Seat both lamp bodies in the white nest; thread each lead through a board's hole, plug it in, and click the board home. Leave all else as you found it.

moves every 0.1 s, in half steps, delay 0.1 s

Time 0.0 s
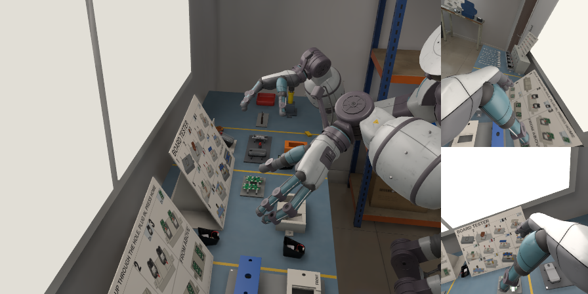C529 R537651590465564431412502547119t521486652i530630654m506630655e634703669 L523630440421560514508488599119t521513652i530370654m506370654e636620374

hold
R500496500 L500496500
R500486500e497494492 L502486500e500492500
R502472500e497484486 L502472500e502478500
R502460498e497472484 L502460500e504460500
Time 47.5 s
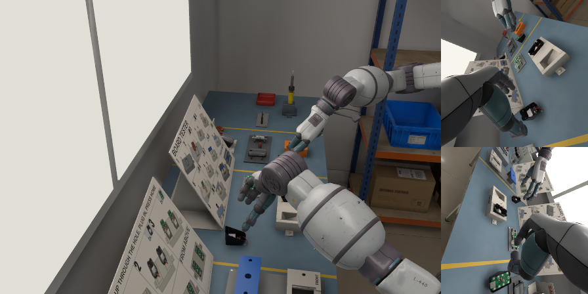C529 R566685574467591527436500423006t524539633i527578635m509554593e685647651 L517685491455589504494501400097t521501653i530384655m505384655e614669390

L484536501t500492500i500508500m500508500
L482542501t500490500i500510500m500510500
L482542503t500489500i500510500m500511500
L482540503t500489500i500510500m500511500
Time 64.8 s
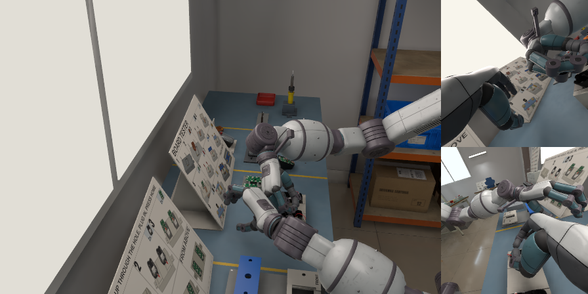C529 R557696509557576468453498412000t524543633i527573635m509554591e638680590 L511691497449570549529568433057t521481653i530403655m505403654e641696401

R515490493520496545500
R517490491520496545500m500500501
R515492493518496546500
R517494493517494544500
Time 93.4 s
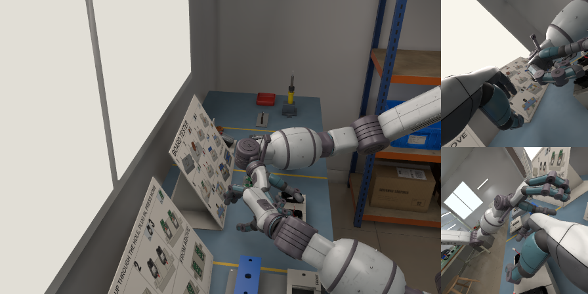C529 R554694510581535453450500413046t521512652i521602652m508554593e630674584 L511691497449570549529568433057t521481653i530403655m505403654e641696401

Rt501495501i500507502
Ri500504500
hold
Rt499500500
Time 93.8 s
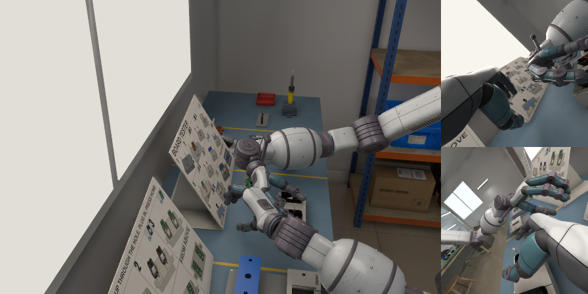C529 R554694510581535453450500413056t523506653i521610655m508554593e630674584 L511691497449570549529568433057t521481653i530403655m505403654e641696401

hold
Rt499500500
hold
R500496500
R500490500
R499480504500502500500
R496470511504506501500
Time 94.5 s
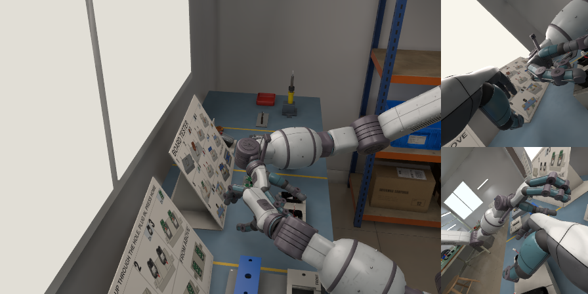C529 R554692510581535453450500413056t522506653i521610654m508554593e630674585 L511691497449570549529568433057t521481653i530403655m505403654e641696401

R490470524509512505500
R482478539513522508500
R478488550518530509500
R478492552520532511500
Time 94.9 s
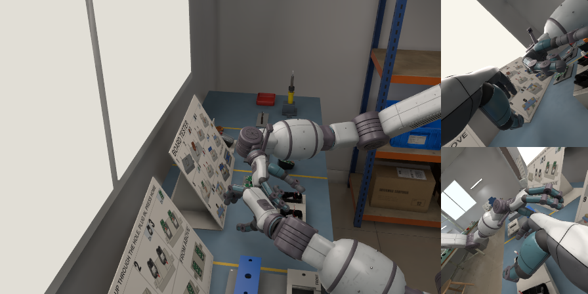C529 R551687516574541447440505420056t522506653i521610654m508554593e635673595 L511691497449570549529568433057t521481653i530403655m505403654e641696401

R478492550520532511500
R478490550520532511500
R478490550520530511500
R478492548520530511500
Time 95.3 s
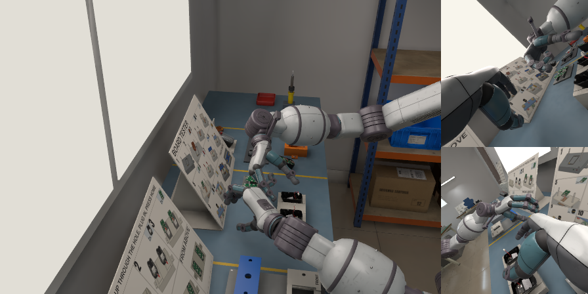C529 R546686526558555440423510437056t522506653i521610654m508554593e642671607 L511691497449570549529568433057t521481653i530403655m505403654e641696401

R478496548520532511500e533484555
R477498548520532511500e533484555
R479500548520532511500
R479506546520530511500
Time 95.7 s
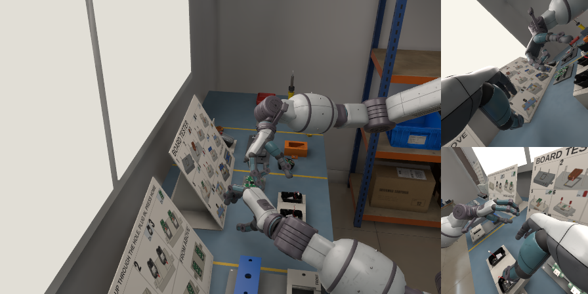C529 R541686536539568438411512457056t522506653i521610654m508554593e649668617 L511691497449570549529568433057t521481653i530403655m505403654e641696401

R479510546520530513500
R479516546520530513500
R479518546520532511500
R477520546520532511500
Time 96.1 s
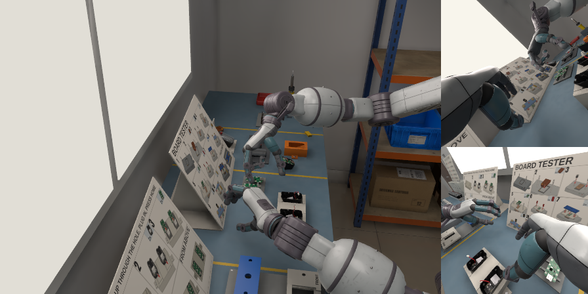C529 R535689546520579442403510479056t522506653i521610654m508554593e655667624 L511691497449570549529568433057t521481653i530403655m505403654e641696401

R479522546520530511500
R479522544522530511500
R480520540520528511500
R483516533518524509500
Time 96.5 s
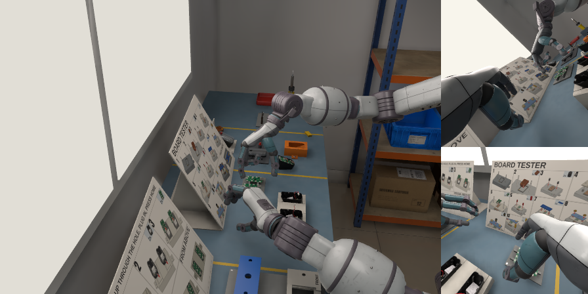C529 R530693556502588452400504502056t522506653i521610654m508554593e659667627 L511691497449570549529568433057t521481653i530403655m505403654e641696401

R489514522511516506500
hold
R498504502
hold
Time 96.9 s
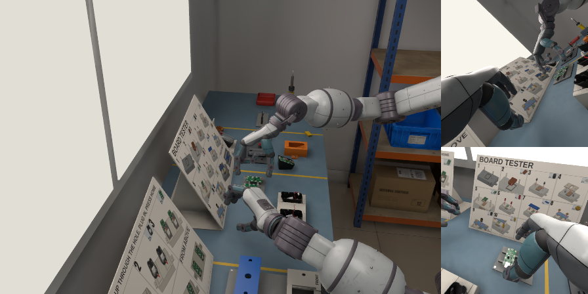C529 R528695560495590457401500512056t522506653i521610654m508554593e660667627 L511691497449570549529568433057t521481653i530403655m505403654e641696401

hold
Rt500499500i500501500
Rt500495501i500506501
Rt500488500i500513500
Rt500484499i500514499
Rt500487498i500511498
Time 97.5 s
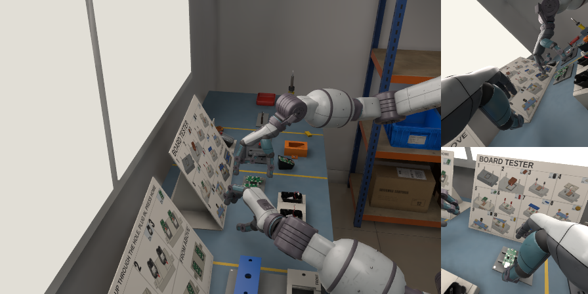C529 R528695560495590458401500512071t521497654i521621655m508554593e660667627 L511691497449570549529568433057t521481653i530403655m505403654e641696401

hold
Rt500497499
hold
hold
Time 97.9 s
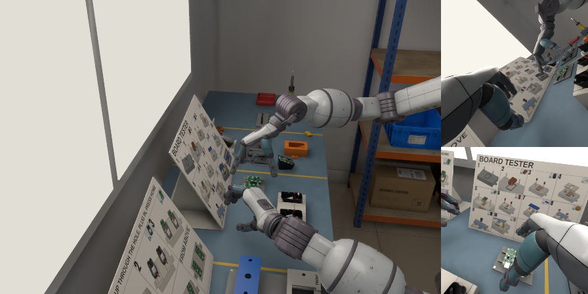C529 R528695560495590458401500512085t521487652i521629653m508554593e660667627 L511691497449570549529568433057t521481653i530403655m505403654e641696401

R499510496t500508501i500497501
R499522494t500511502i500493502
R498532490t500513501i500491501
R498536490502502500500t500511500i500490500
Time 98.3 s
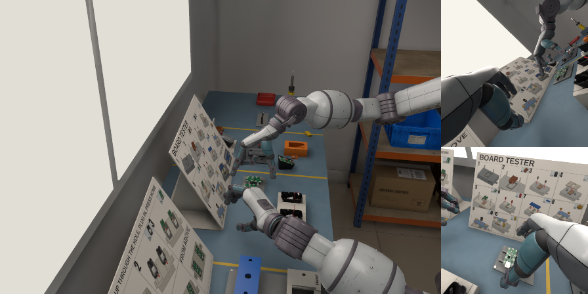C529 R528699559495590458401500512073t521495653i521623655m508554593e660669626 L511691497449570549529568433057t521481653i530403655m505403654e641696401

R498532490t500510500i500491500
R499526492t500504500i500490500
R497520496t500505500i500494500
R500518500i500496500
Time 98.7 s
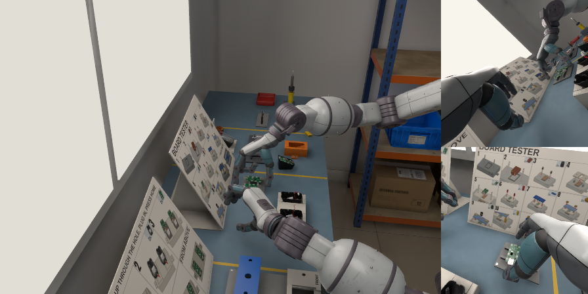C529 R527705558495591458401500512056t522506653i521610655m508554593e660671624 L511691497449570549529568433057t521481653i530403655m505403654e641696401

R500512502i500498500
R500508500t500504500i500496500m500500497
R500504500t499500500i500499500m500500501
R500502500t499500500m500500501
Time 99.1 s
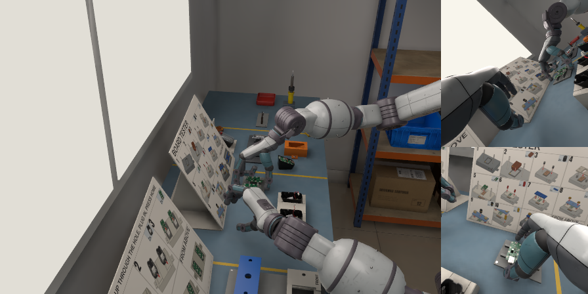C529 R527707558495591458401500512050t521510653i521606655m508554591e661672623 L511691497449570549529568433057t521481653i530403655m505403654e641696401

Rt500499500
hold
Rt500501500i500498500
Rt500505500i500495500
Rt500508500i500492500
Rt500510500i500490500
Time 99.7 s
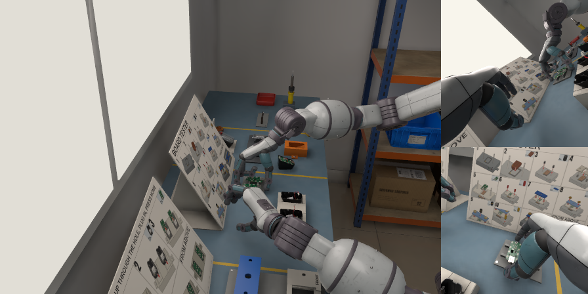C529 R527707558495591458401500512046t521512653i521603655m508554593e661672623 L511691497449570549529568433057t521481653i530403655m505403654e641696401

Rt500501500i500498500
Rt500505500i500495500m500500497
Rm500499496
Rt501506499i501494499m500500496
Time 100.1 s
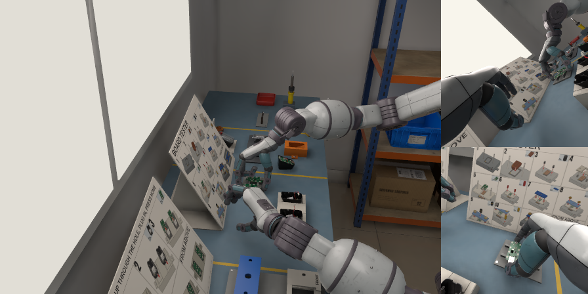C529 R527707558495591458401500512038t521518653i521597655m508554591e661672623 L511691497449570549529568433057t521481653i530403655m505403654e641696401

Rt501506499i501494499m500500496
Rm500500496
Rt500506500m500500496
Rm500500496
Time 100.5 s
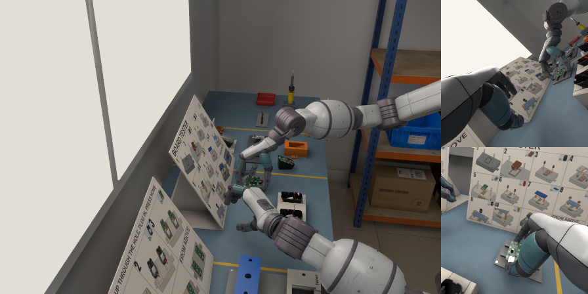C529 R527707558495591458401500512037t522518653i522597654m508554586e661672623 L511691497449570549529568433057t521481653i530403655m505403654e641696401

R500494500
R502486498m500501497e499490506
R505468493498502502500e500488510
R512450486498504502500
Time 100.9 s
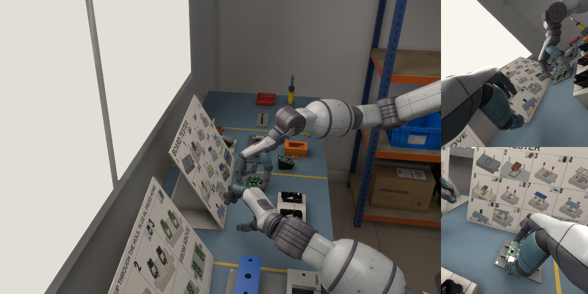C529 R528705558495591458401500513037t522518653i522597654m508555581e661670624 L511691497449570549529568433057t521481653i530403655m505403654e641696401

R524434472500506502500
R532420460501508504500
R546430444501510506500
R556452432501512506500
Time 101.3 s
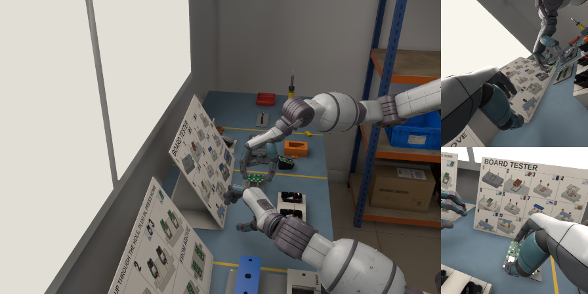C529 R533691551489590458402497518037t521518653i522597654m508555581e662670625 L511691497449570549529568433057t521481653i530403655m505403654e641696401

R562476421499516508500
R565492416499516508500
R569502414499516508500e518548459
R565502414499516508500e513548453
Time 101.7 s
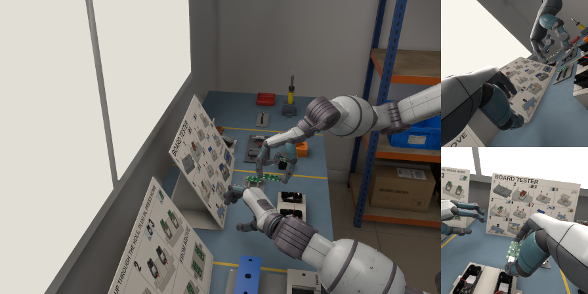C529 R545686535480589460405491529037t521518653i522597654m508555581e665679619 L511691497449570549529568433057t521481653i530403655m505403654e641696401

R559504426501516506500e510544452
R549506437501512506500e507540454
R535506454501508504500e506528465
R523508470500506502500e504520475
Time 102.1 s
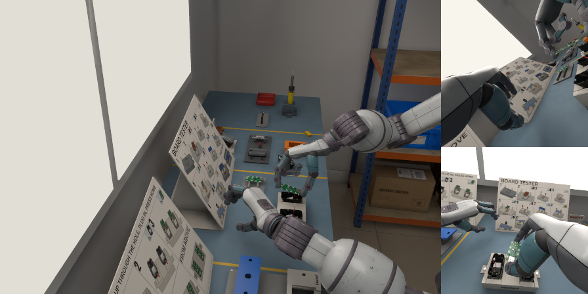C529 R556686520471588463409486538037t522518653i522597654m508555581e668688610 L511691497449570549529568433057t521481653i530403655m505403654e641696401

R512502484
hold
hold
hold
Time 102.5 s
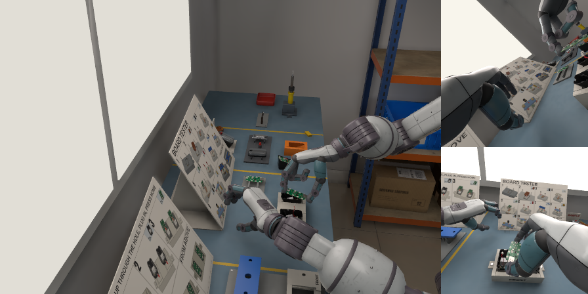C529 R558687517469588463410485540037t521518653i522597654m508555581e668689608 L511691497449570549529568433057t521481653i530403655m505403654e641696401

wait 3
R496502488
R494504477
R493504469
R495502468
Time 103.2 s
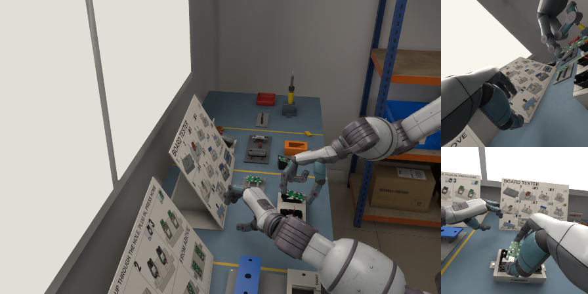C529 R557688515470588463410485540037t521518653i522597654m508555581e666690605 L511691497449570549529568433057t521481653i530403655m505403654e641696401

R497504480
R497506494
R498508500
R498506502
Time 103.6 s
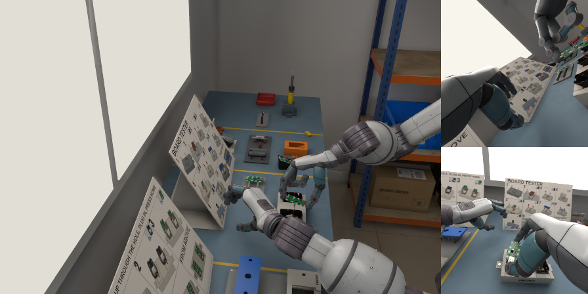C529 R556689511470588463410485540037t521518653i522597654m508555581e665691602 L511691497449570549529568433057t521481653i530403655m505403654e641696401

R500504500
hold
hold
hold
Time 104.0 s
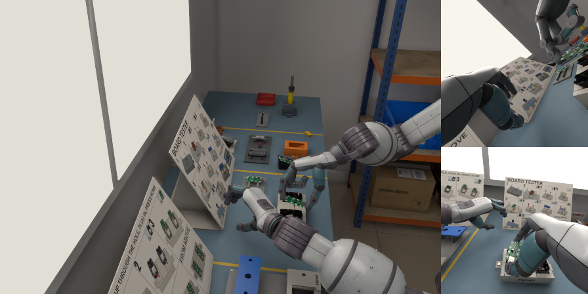C529 R556689511470588463410485540037t521518653i522597654m508555581e665691602 L511691497449570549529568433057t521481653i530403655m505403654e641696401

R498502500
R498504500
R498506498
R500508498
R498508500
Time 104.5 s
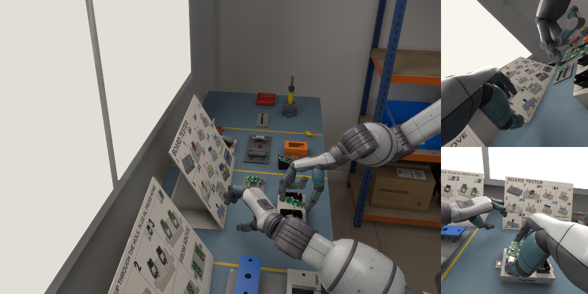C529 R556691511470588463409485540037t521518653i522597654m508555581e665692602 L511691497449570549529568433057t521481653i530403655m505403654e641696401

R498506500
R498506500
R500508500
hold
